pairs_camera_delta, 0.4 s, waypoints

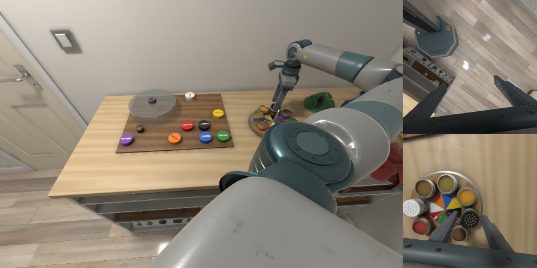R 384 -157 800, 0 66 75, 23 -73 64, 66. L -522 346 95, 0 66 75, -64 58 -51, 128. Base. Head -51 49. Camera 573, 0 -66 -75

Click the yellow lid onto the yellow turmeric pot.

R: position x=-159 y=+5 z=-10 rotation rx=+0.1 ry=-0.8 rz=-0.9 grip=+8 | L: position x=-1 y=+0 z=+0 rotation rx=+0.1 ry=+0.0 rz=+0.0 | base forward=+0 left=+0 turn_left=+0.0
